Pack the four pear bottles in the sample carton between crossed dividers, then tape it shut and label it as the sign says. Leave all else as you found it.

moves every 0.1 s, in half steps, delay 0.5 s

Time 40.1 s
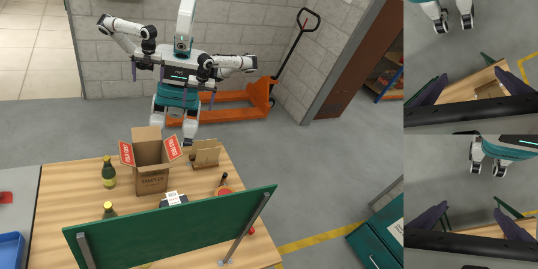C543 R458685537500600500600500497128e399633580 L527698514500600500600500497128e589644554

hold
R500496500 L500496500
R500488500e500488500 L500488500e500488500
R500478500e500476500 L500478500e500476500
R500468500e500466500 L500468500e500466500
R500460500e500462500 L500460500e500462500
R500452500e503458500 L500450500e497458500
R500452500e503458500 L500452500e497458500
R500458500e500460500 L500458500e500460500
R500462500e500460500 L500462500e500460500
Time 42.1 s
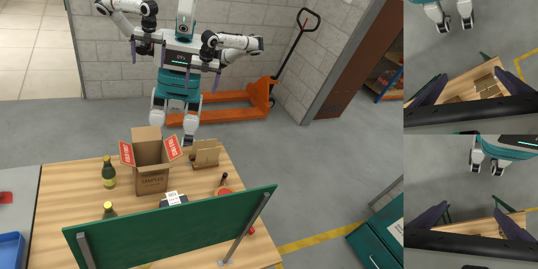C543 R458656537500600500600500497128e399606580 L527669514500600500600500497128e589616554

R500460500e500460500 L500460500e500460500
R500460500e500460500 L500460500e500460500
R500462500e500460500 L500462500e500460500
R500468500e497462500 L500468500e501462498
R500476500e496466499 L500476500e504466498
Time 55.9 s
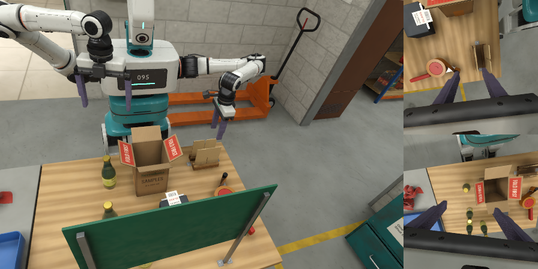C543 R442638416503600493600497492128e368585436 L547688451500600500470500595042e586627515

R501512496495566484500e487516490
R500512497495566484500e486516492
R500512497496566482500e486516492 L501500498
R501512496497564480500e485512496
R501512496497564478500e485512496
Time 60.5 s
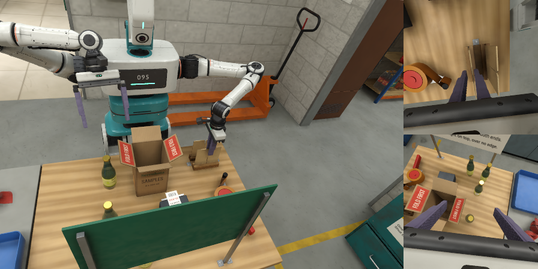C543 R442651412522587455410500455128e352597434 L546721457500600500469500595015e588637517

L500500500500500500497
hold
hold
hold
L500480500
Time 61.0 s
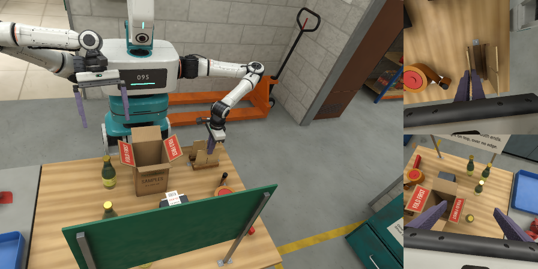C543 R442651412522587455410500455128e352597434 L546721456500600500469500595006e588637517

L500460500500500500505
L500444500
L500434500
L500416500500500500500
L500402500
L499396502500496500500e494468501
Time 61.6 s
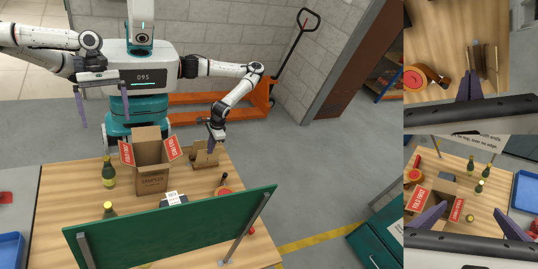C543 R442651412522587455410500455128e352597434 L546718457500600500469500595002e588636518

L499404504500490500500e494468501
L497440510502472501500e496480502
L495480516502452501500
L494498521500438500500
L493502522500430500500
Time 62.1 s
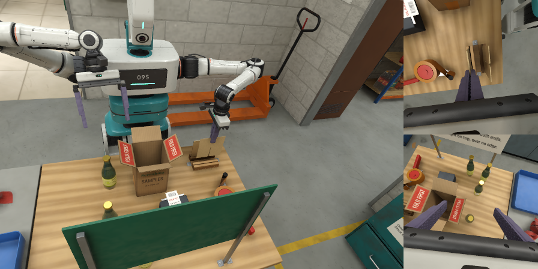C543 R442651412522587455410500455128e352597434 L546695457500600499468501595002e587630520

L492502524502426501500
L492504524502424501500
L492504524500424500500
L492502524500424500500
L493502522500430500500e500504520
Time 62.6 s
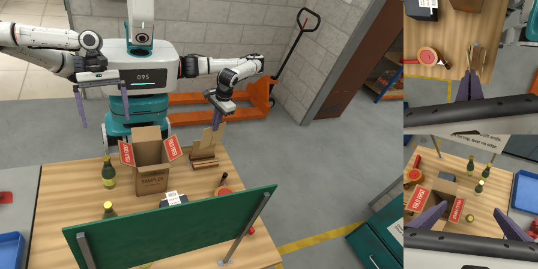C543 R442651412522587455410500455128e352597434 L545684461500600499433501575002e587629523

L494502521502438501500e498500519
L494500518502448501500
L495500514500458500500
L497502510500470500500
L500502507500480500500
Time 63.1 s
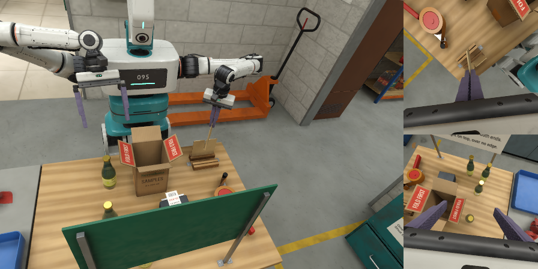C543 R442651412522587455410500455128e352597434 L543685467500600499401500512002e587631528

L499500504500490500500
hold
hold
hold
L500512500
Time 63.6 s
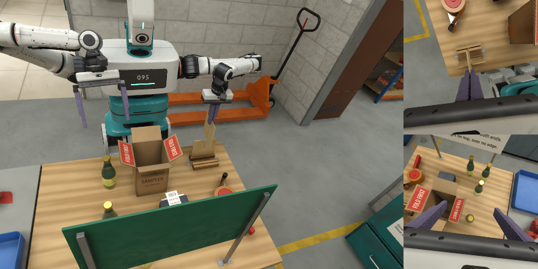C543 R442651412522587455410500455128e352597434 L542685471500600499404500472002e586632531

L499522502
L499526502
L500528500
L501534498
L501540498
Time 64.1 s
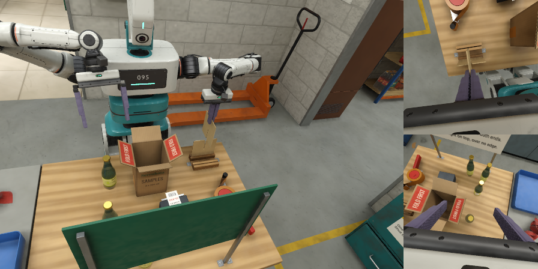C543 R442651412522587455410500455128e352597434 L542686472500600499405500469002e586632531

L498544499500498500500
L498544499
L500538500
L501530498
L501528498
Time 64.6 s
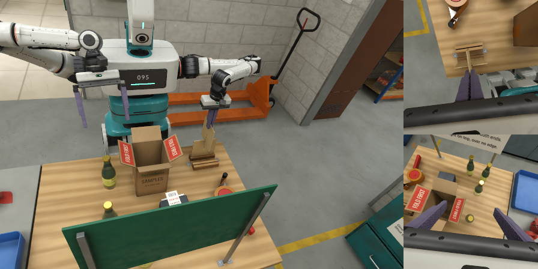C543 R442651412522587455410500455128e352597434 L542695472500600500405500469002e587635532

L501528498
L500530500
L500532500
L500532500
L500528500
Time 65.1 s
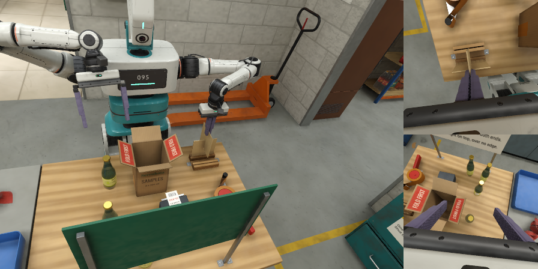C543 R442651412522587455410500455128e352597434 L542706471500600500405500468002e587638532

L500516500
L500506500
hold
hold
L500500500500500500523
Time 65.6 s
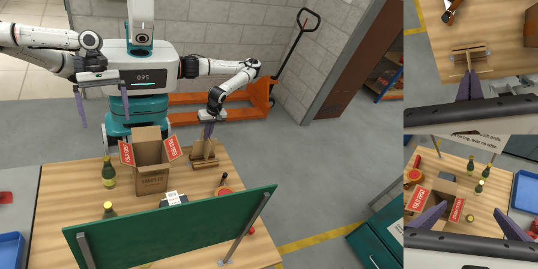C543 R442651412522587455410500455128e352597434 L542714471500600500405500468002e587639531

hold
hold
hold
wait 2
L501488498
L501464498
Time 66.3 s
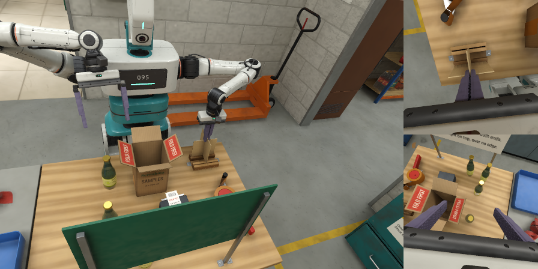C543 R442651412522587455410500455128e352597434 L542715471500600500405500468013e587639531

L501454498500506500500
L502460501500518500500
L504474501500532500500
L504490501500544500500
L506500502501554498500
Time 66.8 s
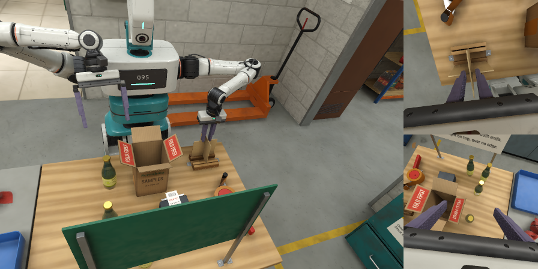C543 R442651412522587455410500455128e352597434 L542713471500600500405500468025e587639531

L508502503501564498500e498498506
L509500502500570500500e497498510
L510500503500574500500
L509502504500576500497
L509502502500576500500
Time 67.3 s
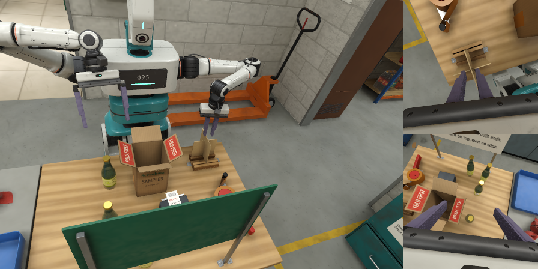C543 R442651412522587455410500455128e352597434 L543705471500600499400500496025e587639533

L509502502501570498500
L508502503501562498500
L506500502500552500500
L504500501500542500500
L504500501500532500500
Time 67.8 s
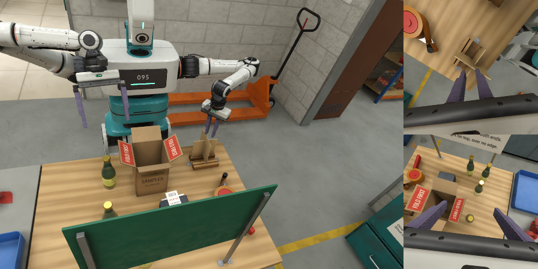C543 R442651412522587455410500455128e352597434 L545705472500600499420500561025e586640536

L504500501500524500500
L502500501500514500500
hold
hold
L497518500
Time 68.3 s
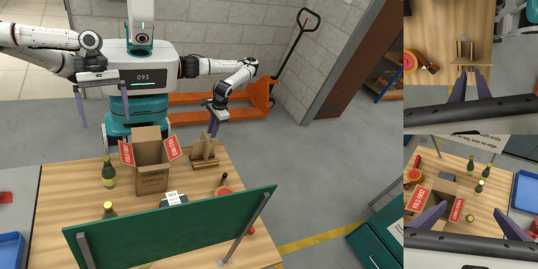C543 R442651412522587455410500455128e352597434 L547706473500600500460500592022e586641537

L496534499
L496538499
L497536498
L497536498
L497536498
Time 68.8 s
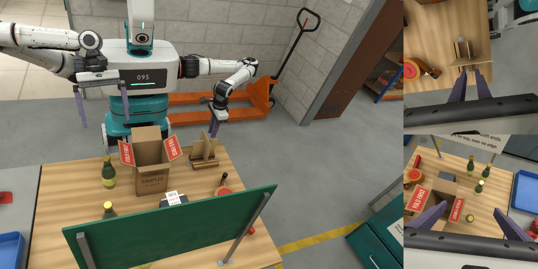C543 R442651412522587455410500455128e352597434 L547706473500600499468501595022e586641537

L496530499
L494522498
L496512499
hold
hold
